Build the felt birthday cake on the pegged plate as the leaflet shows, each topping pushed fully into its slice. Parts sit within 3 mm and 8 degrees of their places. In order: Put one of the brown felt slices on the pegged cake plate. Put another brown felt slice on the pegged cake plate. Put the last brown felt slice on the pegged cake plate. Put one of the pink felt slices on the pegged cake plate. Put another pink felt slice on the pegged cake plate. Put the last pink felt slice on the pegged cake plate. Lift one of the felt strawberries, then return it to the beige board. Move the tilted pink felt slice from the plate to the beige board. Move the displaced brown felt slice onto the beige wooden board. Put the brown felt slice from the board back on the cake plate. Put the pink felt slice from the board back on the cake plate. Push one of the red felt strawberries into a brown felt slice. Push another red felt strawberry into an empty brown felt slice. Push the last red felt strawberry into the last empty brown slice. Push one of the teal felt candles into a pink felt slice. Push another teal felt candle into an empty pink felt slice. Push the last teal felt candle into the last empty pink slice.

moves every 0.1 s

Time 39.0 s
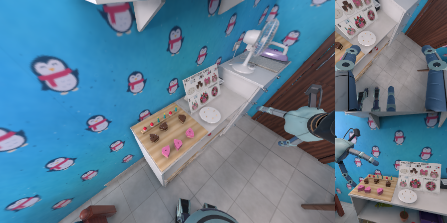C550 R599583304536572559577512438142t500418647i571541647m429541647e528511199

hold
B501499503
B502497511
B505494521
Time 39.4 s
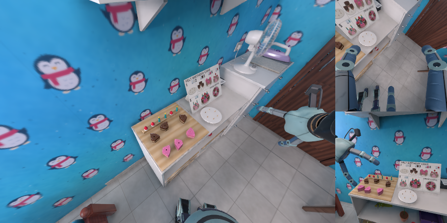C550 R599583304536572559577512438142t500418647i571541647m429541647e528511199

B507492532
B510489542
B512487551
B514484559
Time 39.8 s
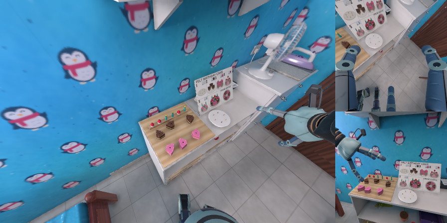C550 R599583304536572559577512438142t500418647i571541647m429541647e527511199

B515483565
B517482570
B518481574
B519480578
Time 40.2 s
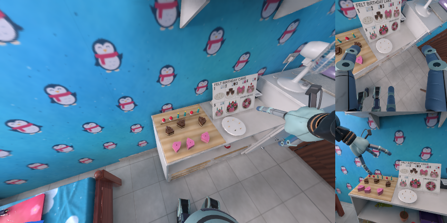C550 R599583303536572559577512438142t500418647i571541647m429541647e526511199

B519480579
B519480578
B518480576
B517481574
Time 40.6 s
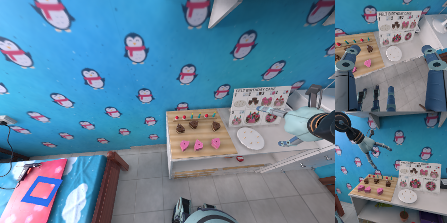C550 R599583303536572559577512438142t500418647i571541647m429541647e526511199

B517483570
B516484564
B513485556
B511487548
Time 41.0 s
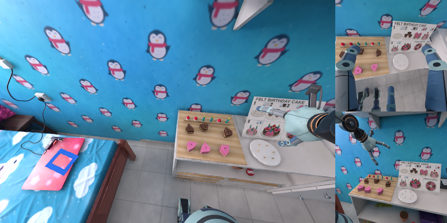C550 R599583303536572559577512438142t500418647i571541647m429541647e526511199

B509490540
B507492530
B504495519
B502498508
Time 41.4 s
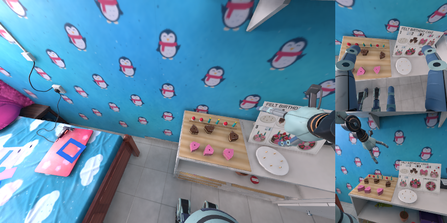C550 R599583303536572559577512438142t500418647i571541647m429541647e528511199

hold
hold
hold
hold
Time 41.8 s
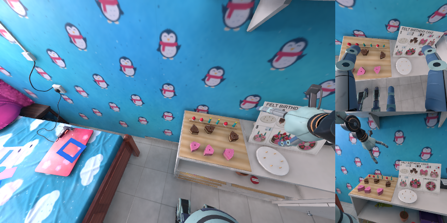C550 R599583304536572559577512438142t500418647i571541647m429541647e528511199

R500501500
R500506499e500505500
R500514499e500513500
R500520499e500520500
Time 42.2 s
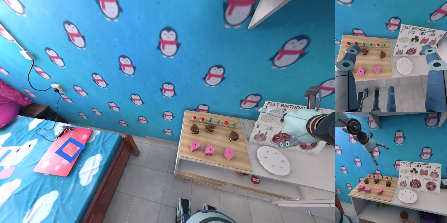C550 R599584303536573558577512438142t500418647i571541647m429541647e528509199

R499522499500500500500e500522501
R500524500e501521501
R500523501e500521501
R500521501e500520500
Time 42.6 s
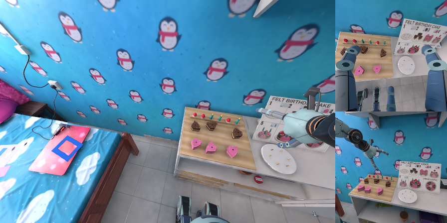C550 R598585303536573558577512438142t500418647i571541647m429541647e528509199

R500518500e499520500
R500519500e500520501
R500519501e500519501
R500521501e500519501
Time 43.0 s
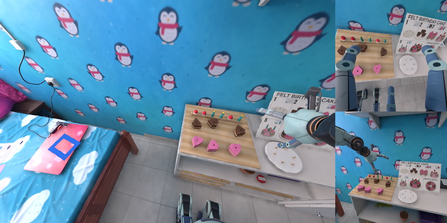C550 R598584302536573558577512438142t500418647i571541647m429541647e528510199

R500520500e499519501
R500518500e499519500
R500519500e499519501
R500518500e498520501
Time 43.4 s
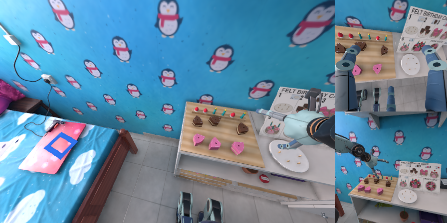C550 R598585301536573558577512438142t500418647i571541647m429541647e527508198

R500512500e496520499
hold
hold
hold
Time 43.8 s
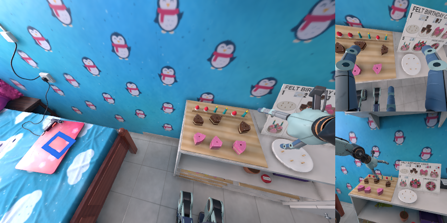C550 R598582301536573559577512438142t500418647i571541647m429541647e526510197

hold
hold
R497508508499500500500t500504500i496498500m504498500
R493515517497500501500t500512500i490494500m510494500
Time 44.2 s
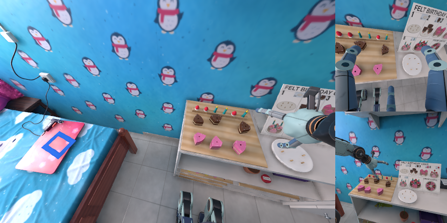C550 R597585303536573558577511438142t500421647i568539647m432539647e528509198

R489522525495499502500i490494500m510494500
R486527531493499503500t500510499i491495499m509495499
R484530535493499503500t500506500i491495500m509495500
R484531536493500503500t500505500i490495500m510495500
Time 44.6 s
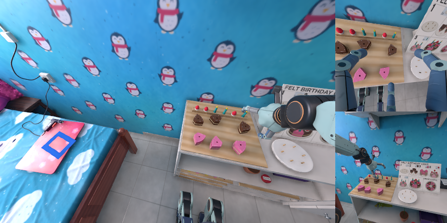C550 R591597316532580550578508438114t500434647i555532647m445532647e541507210

R483531535493500503500t500505500i490494500m510494500
R483531535493499503500t500507500i490494500m510494500
R484531535493499503500t500508500i490494500m510494500
R484531536494499503500t500508500i496498500m504498500
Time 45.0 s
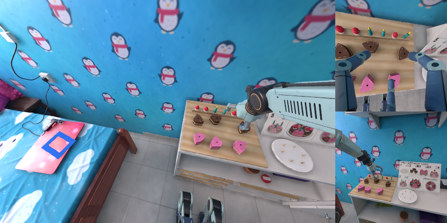C550 R584611332529587541578504437090t500442647i543525647m457525647e549509231

R484531535494499503500t500508500i496498500m504498500
R485530534493499503500t500508500
R485529534493499502500t500499500i495497499m505497499
R485527532494499502500t500511499i481489496m519489496
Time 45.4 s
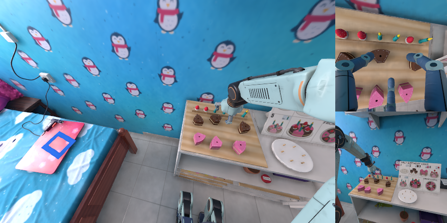C550 R577624347525592531578500438079t500448647i539523646m461523646e552517253

R489522525496499502500t500505499i494496499m506496499
R493515516498499502500t500519497i484491496m516491496
R496507508499500501500t500498501i510506502m490506502
Rt500495501
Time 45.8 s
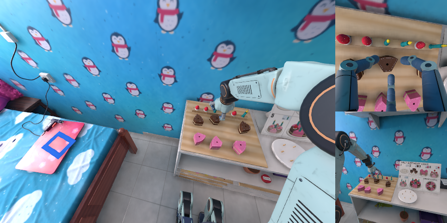C550 R574629353523593528579499438053t500462645i528516644m472516644e552523263

R500500500
hold
hold
hold
hold
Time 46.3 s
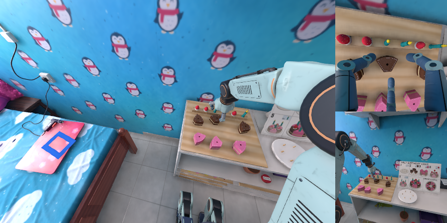C550 R574629353523593528579499438077t500453647i540523647m460523647e552523263

R499510499500499500500
R499520498500498501500
R499526499
R499526499t500501500i499499500m501499500
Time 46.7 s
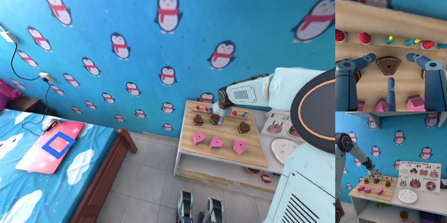C550 R574638352522593528580500440077t500453647i540523647m460523647e553525266

R499522500t500504499i495497499m505497499
R500517500t500504500i497498500m503498500
R500513500i496498500m504498500
R500510500t500500501i500500501m500500501
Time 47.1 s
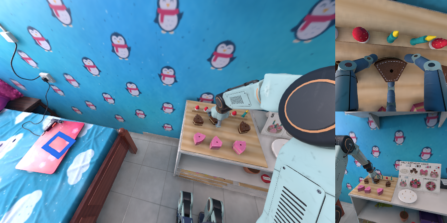C550 R574645352522593528580500440069t500457646i536521646m464521646e553528270

R500505500t500500501m499500500
Rt500501500i501500500
Rt500501500
Rt500506500i495497500m504498500
hold
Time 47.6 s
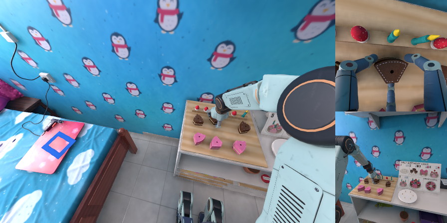C550 R574646352522593528580500440068t500459647i536521647m463521647e553528271

Rt500506500m504498500
Rt500502500m501500500
Rt500504499i495497499m505497499
hold
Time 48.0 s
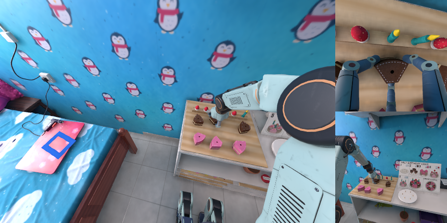C550 R574646352522593528580500440060t500463647i533519647m466520647e553528271

Rt500505499i494497499m506496499
Rt500504499
hold
Ri496498499
hold
R500494500
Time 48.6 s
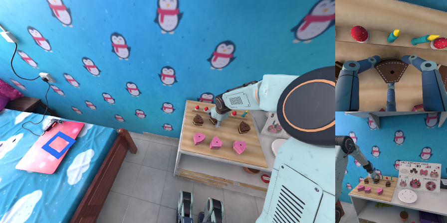C550 R574646352522593528580500440058t500464646i531518647m467519647e553528271

R500482500
R505470497500499500500
R515462492499498500500
R528468486499496500500
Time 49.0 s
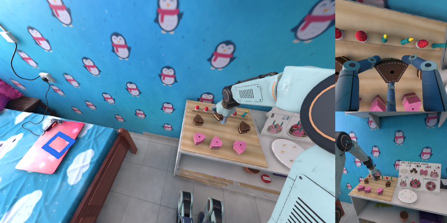C550 R577634351521594528581499441057t500464646i531518647m467519647e554523264

R540484480500494500500
R547495477500493500500
R549499476499493500500
R549500476499493500500
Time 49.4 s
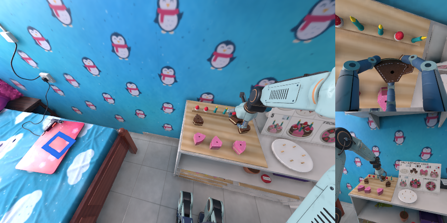C550 R598630340517594530587500450056t500465646i531518647m468519647e559520257

R549500476499492499500
R549500476499492499500
R549500476499492499500
R549500476500492500500
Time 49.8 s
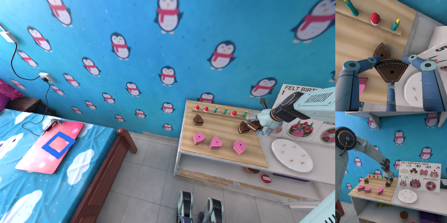C550 R619630329514594531592500461056t500465646i531518646m468518647e566520254

R548500476500492500500
R549500476500493499500
R548501476499493499500
R548503476499493499500
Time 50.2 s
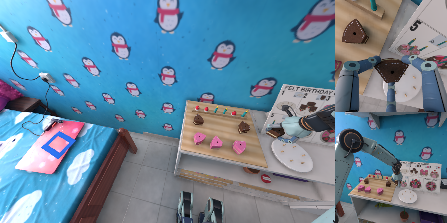C550 R640630318510594532596500471056t500465646i530518646m468518647e575522253

R547507477500493499500
R540510480500494499500
R529512486500495500500
R516509492
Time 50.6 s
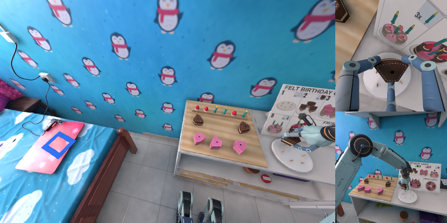C550 R655634311507594533598500479055t500465646i530517646m468518647e586528253

R507504497500499499500
hold
hold
hold
hold
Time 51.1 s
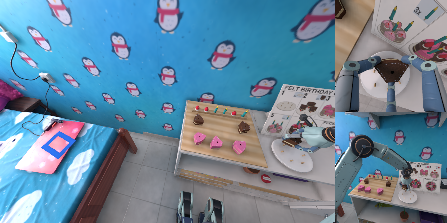C550 R656635310508594534598499480055t500465646i530517646m468518646e588529253

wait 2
R499503500500499501500
R498506499500498501500
R499509499
R500511500
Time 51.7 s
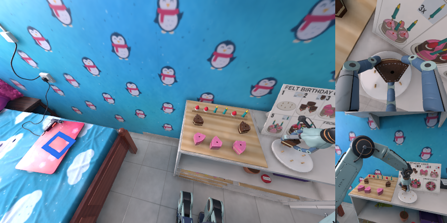C550 R656637310506594534598500481055t500465646i530517646m468518646e589529254

R500510500
R500509500
R500507500
R500506500
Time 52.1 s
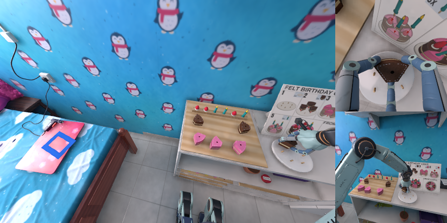C550 R656641310506594534598500481055t500465646i530517646m468518646e590531255

R500504500
hold
hold
hold
hold
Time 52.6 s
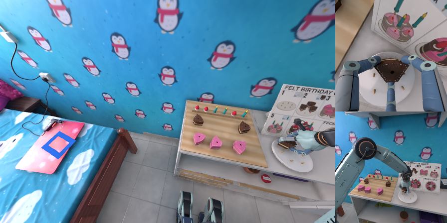C550 R656642310506594534598500481055t500465646i530517646m468518646e590531255

R500505500
R500509500t500501500i499499500m502498499
R500507500i499500500m501499500
Rt500499500i501501500m499501500
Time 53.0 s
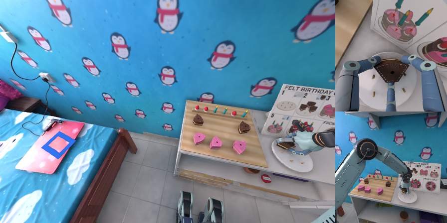C550 R656645310506594534598500481055t500465646i530517646m469518646e591532256

Rt500497500i503502500m497502500
Rt500494500i505503500m495503500
Rt500493500i506504500m494503500
Rm496502500
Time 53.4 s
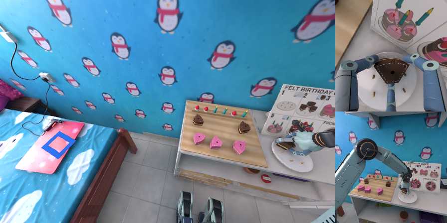C550 R656645310506594534598500481066t500459646i535520646m464521646e591532256

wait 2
Rm497501500
hold
Rm497502501
hold
R500498500
R500489500
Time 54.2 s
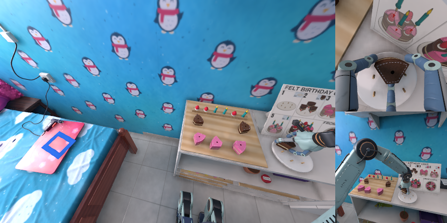C550 R656644310506594534598500481070t500457646i537521646m462522647e591532255

R499477500m499500500
R495465502499500499500t500508499i489494498m512493498
R488459507498501498500t500503500i497499500m504497499
R473469515496504495500t500511498i486492497m514492497
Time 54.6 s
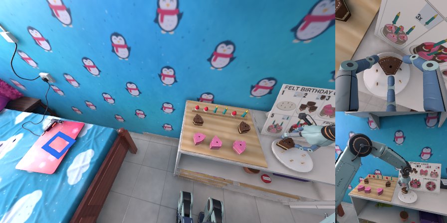C550 R653631311508594532598498481059t500462646i531518646m468519646e584526253

R461485522494506492500t500498501i503502501m498501501
R454495526493506491500i504502501
R453499527493506491500
R453501527494507490500m497502500
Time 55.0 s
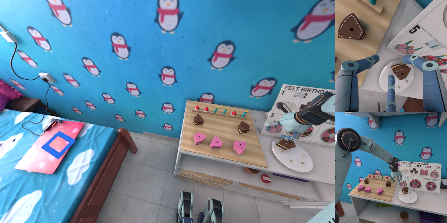C550 R635627322523595521595483473062t500461647i533519646m467519647e570521254

R455502526494507490500
R456507524494507490500
R459511523495506491500
R468512518496505493500
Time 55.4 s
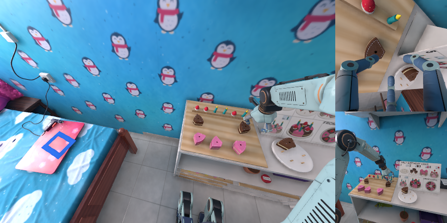C550 R616629333539592510588466467064t500460647i534520647m465520647e562523261

R480511512498504495500
R491507505
hold
hold
